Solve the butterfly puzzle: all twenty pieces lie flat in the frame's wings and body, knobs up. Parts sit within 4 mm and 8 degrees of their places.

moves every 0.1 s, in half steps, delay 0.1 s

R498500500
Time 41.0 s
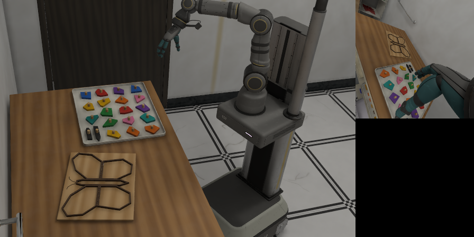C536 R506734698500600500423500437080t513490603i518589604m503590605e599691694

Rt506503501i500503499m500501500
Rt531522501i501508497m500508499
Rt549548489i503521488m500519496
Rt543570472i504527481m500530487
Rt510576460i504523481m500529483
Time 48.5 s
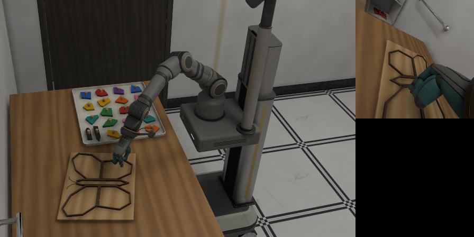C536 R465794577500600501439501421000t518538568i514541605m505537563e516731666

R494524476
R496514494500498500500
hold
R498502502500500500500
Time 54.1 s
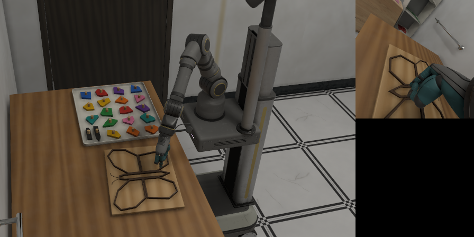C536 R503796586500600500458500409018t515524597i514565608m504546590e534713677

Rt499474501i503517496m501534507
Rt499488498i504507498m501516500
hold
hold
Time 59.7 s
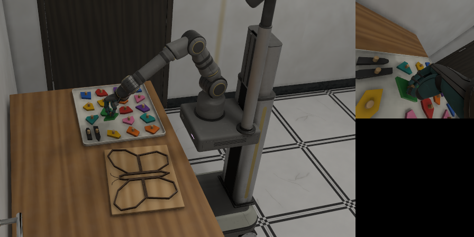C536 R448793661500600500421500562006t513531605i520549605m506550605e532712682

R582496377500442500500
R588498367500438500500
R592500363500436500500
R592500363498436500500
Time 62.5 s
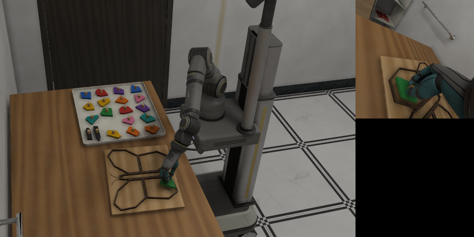C536 R510801569496600499432497427005t513531605i520549606m505549606e537720661

R502514504
R504510504
hold
hold
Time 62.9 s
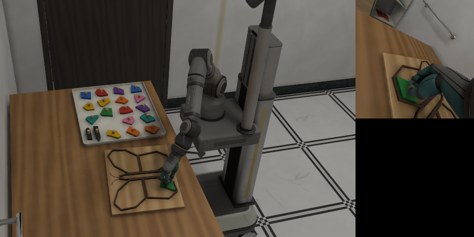C536 R510803570496600499432496427005t513531605i520549606m505549606e537721660

hold
Rt500504499m500498499
R500498502t500501500i500499500m500499500
R500496502t500499500i500501500m500501500
Rt500499500i500502500m500501500
R498496502t500498500i500502500m500502500
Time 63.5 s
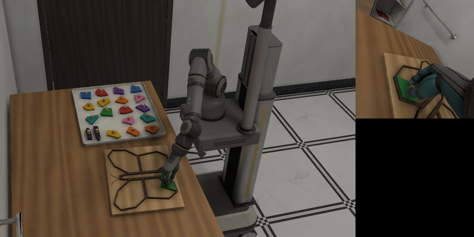C536 R511803570496600499432496427007t513530605i520550606m505550606e537721660

R498496502t500497500i500503500m500503500
R498486502t500493500i500505500m500506500
R498474504t500491500i500508500m500508500
R498454506500502500500i500506500m500505500
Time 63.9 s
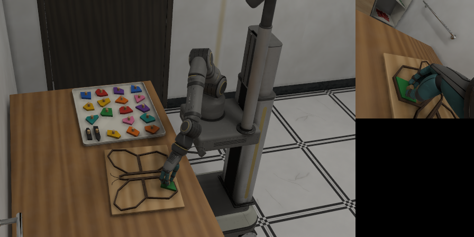C536 R511802570496600499432496427019t513524605i520555606m505556606e537720661

R496442514500508500500
R492448536500520498500
R485462562500534498500
R477482594500552498500
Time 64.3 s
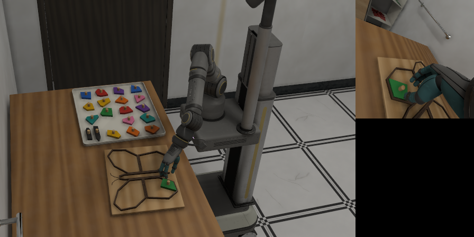C536 R510794573496600499427497431026t513520605i520559606m505559606e539718664

R472492620502566498500
R468498638502578498500
R466498650502584498500
R464498654500588498500
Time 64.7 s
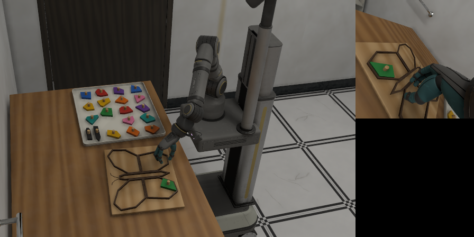C536 R505793595498600501405498468026t513520605i520559606m505559606e545711674

R464498656500588498500
R464498658500588498500
R464500658502588498500
R466500658502588498500
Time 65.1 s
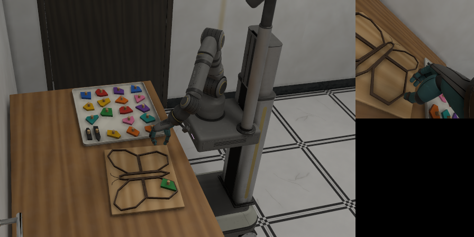C536 R499793621499600500401499517026t513520605i520559606m505559606e550707683

R464500656502588498500
R466500650500584500500
R468500640500580500500
R474504618500568500500
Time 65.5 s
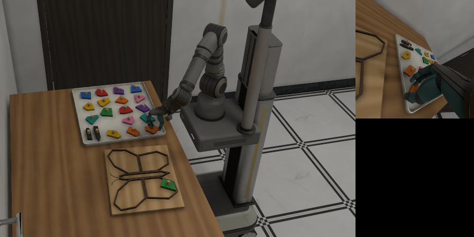C536 R494793643500600500417500556026t513520605i520559606m505559606e552706688

R479510594500552500500
R487524560502534498500
R492536534502518500500
R496540514
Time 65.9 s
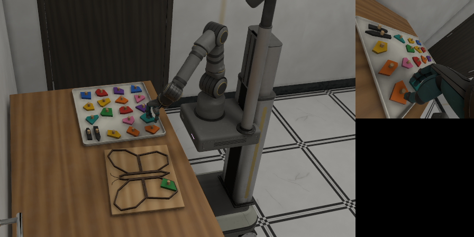C536 R491795657500600500437500578026t513520605i520559606m505559606e552706691

R498534506500502500500
R498520502
hold
hold
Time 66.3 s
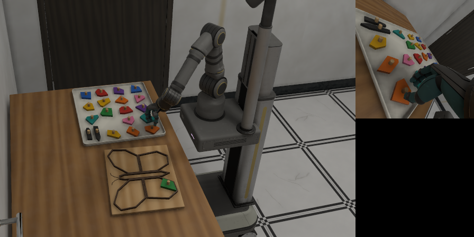C536 R491800658500600500438500579026t513520605i520559606m505559606e549706688

hold
R498516500t500506500i500496500m501496500
R498530502t500508500i500493500m501494500
R498534502500502500500m500494499
R498524502t500507499i500493499m500494499
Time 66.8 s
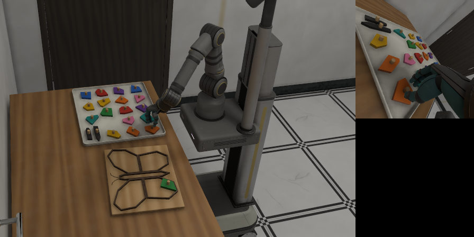C536 R491803658500600500438500579016t513525605i520554606m506554606e548707686

Rt500506499i500493499m500494499
Rt500506500i500494500m500495500
Rt499500500i500498500m500499500
Rt500504498m500499499
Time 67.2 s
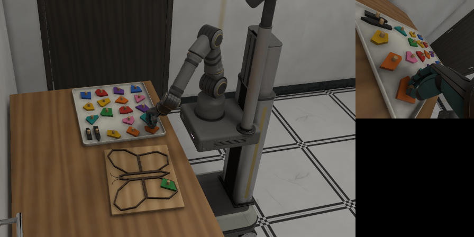C536 R491805659500600500439500579006t513530605i520548606m506549605e547707685

Rt501507497i499498498m500498498
hold
R500494500t501507498i499496499m500496499
R500482500
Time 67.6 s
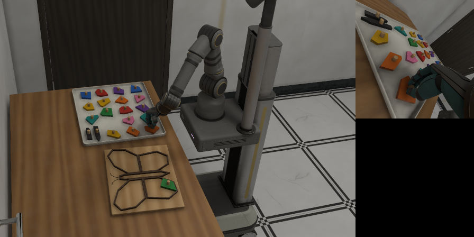C536 R491805659500600500439500579005t513531604i520549605m506550605e547707685

R500464498500498500500
R498442496
R494436482500494500500
R487444458500486500500
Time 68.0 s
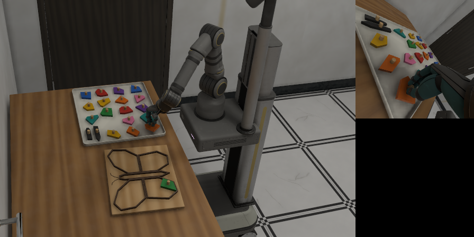C536 R491801658500600500438500579005t513531604i520548605m506549605e549707688

R479462424500476500500
R471480390500464500500
R464492360500456500500
R460498343500450500500
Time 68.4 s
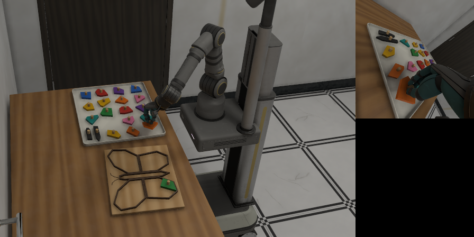C536 R488793645500600501428500569005t513531604i520548605m506549605e546708683

R458500333498446500500
R458502331498446500500
R458502335498446502500
R460500341498448502500
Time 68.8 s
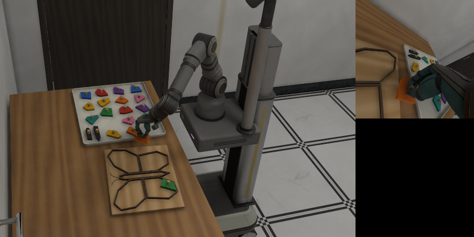C536 R481793618501600501411500545005t513531604i520548605m506549605e537715670

R464502362498454502500
R471506388498464500500
R479512424498474500500
R487516456
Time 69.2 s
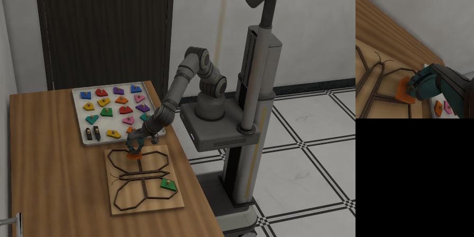C536 R476793597500600501403500524005t513531604i520548605m506549605e533722662

R494514480
hold
R498502500498498500500
hold
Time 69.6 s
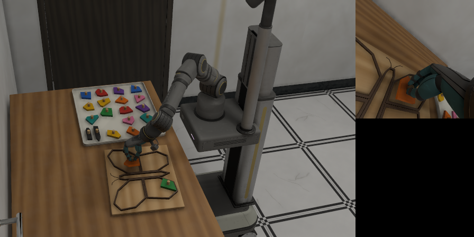C536 R475796591500600501402500517005t513531604i520548605m506549605e531725658

hold
hold
R500512502502502506500
R500524502504502510500
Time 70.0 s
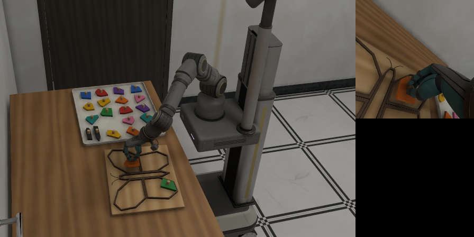C536 R475795591500600500401500517005t513531604i520548605m506549605e531725659

R502534502504502510500
R500532502
R500528502
R500522502
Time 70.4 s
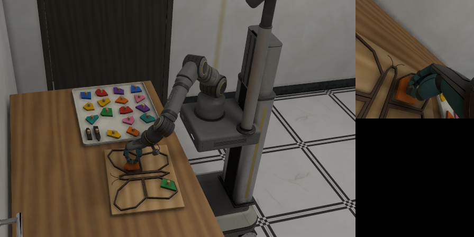C536 R475800591495600502402495518005t513531604i520548605m506549605e532727657

R502516498
R502510496
R502504496
hold
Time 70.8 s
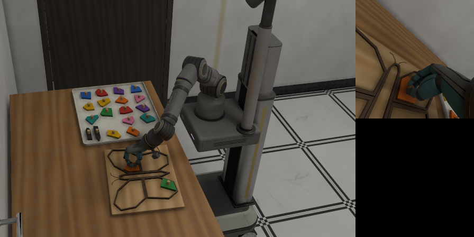C536 R475803591495600502402495518005t513531604i520548605m506549605e531728655

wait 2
R500500500t500505499i500498499
R500498500t500502500i500499500m500499500
Rt500499500i500501500m500501500
R500496500t500499500i500501500m500501500
Rt500498500i500502500m500502500
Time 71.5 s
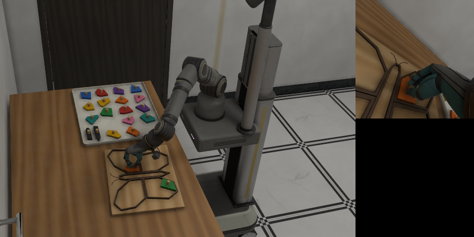C536 R475803591495600502402495518006t513530605i520549606m506550606e531728655

R498496502t500497500i500503500m500502500
R498486502t500494500i499507500m500506500
R498472504t500492500i500508500m500508500
R496454508500502500500m500506500
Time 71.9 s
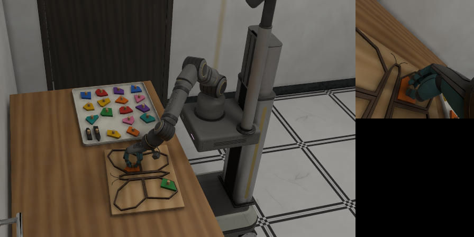C536 R475802591495600502402495518016t513526605i520554606m506555606e532728656

R492442518500506500500
R481450542500516500500t500498500
R467466570498526498500
R451484607498540498500
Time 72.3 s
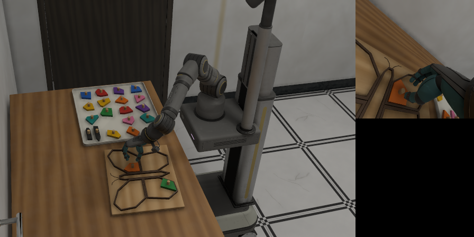C536 R474795593495600502402495520025t513521605i520558606m506559606e532725658

R438494633498550496500e485474548
R430498653498558496500
R426498661498560496500
R428500661498560496500
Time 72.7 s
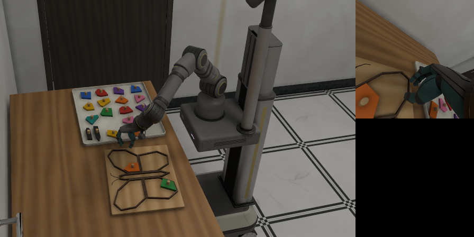C536 R464793616498600502413497548026t513520605i520558606m506559606e530720667

R432498653498556498500
R442502631498548498500
R453508603498538498500
R469524566498526498500
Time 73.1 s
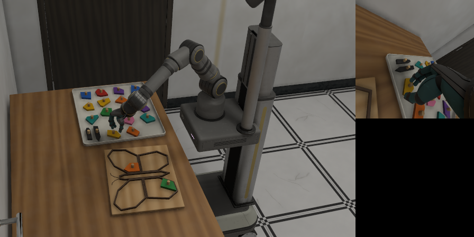C536 R453793640499600500432499573026t513520605i520558606m506559606e527719672

R482538536
R492540516500506500500
R498534506
R500520502
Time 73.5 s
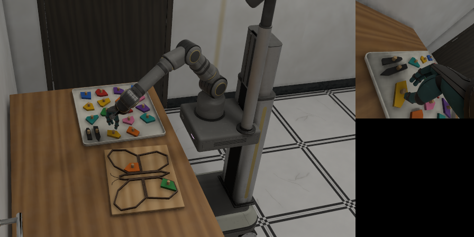C536 R450798646500600500438500579026t513520605i520558606m506559606e525720672

hold
hold
hold
R498514502t500504500i500496500m499496500
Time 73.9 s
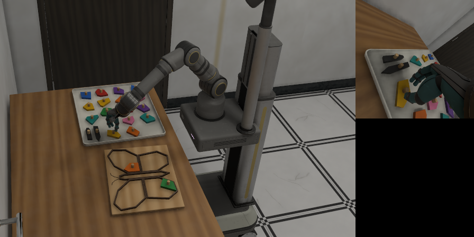C536 R450801646500600500438500579026t513520605i520558606m506559606e524721672

R498528502t500506500i500494500m499494500
R498532502i500494500m500494500
R500524500t500505500i500493500m500494500
R500512502t500505500i500493500m500494500
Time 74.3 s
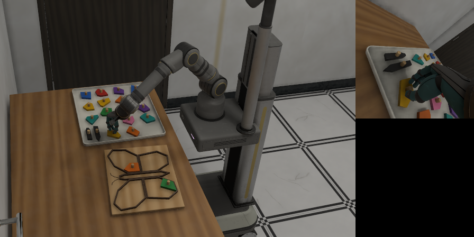C536 R450805646500600500438500579013t513526605i520552606m505553606e523722671

Rt500505500i500493500m500494500
Rt500505500i499493500m500494500
Rt500501499i499496499m500498499
Rt500506498m500497498
